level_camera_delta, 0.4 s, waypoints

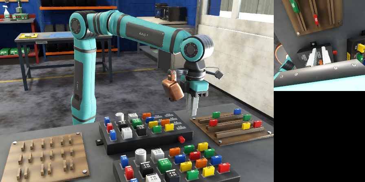R 194 377 795, -1 100 -1, 30 0 -95, 18. Camera 460, 0 36 93, 100 0 0

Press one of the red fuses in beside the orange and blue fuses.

R584527515500500499500
